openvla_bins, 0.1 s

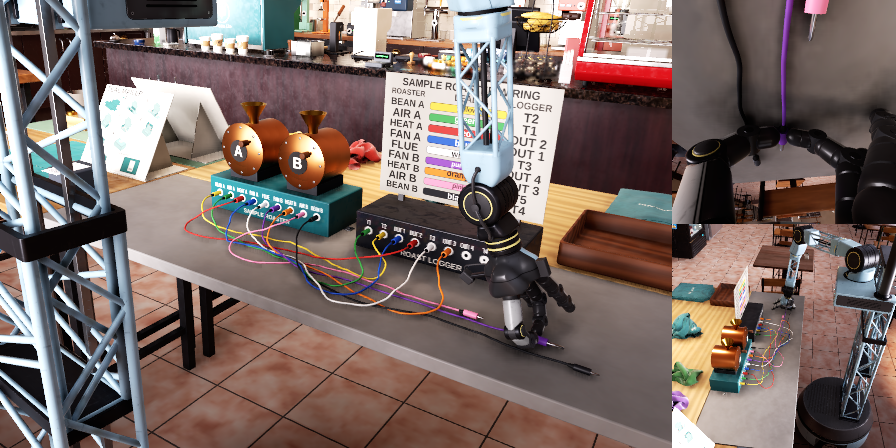R 366 208 1087, 36 92 18, 57 -37 73, 7, tips 0 -17 158, 30 114 166, 0 13 160, -30 113 167. Base. Camera 586, 3 -93 -36

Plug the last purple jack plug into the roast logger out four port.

128 128 128 128 128 128 0 128 129 127 128 127 129 128 127 128 128 128 128 128 128 128
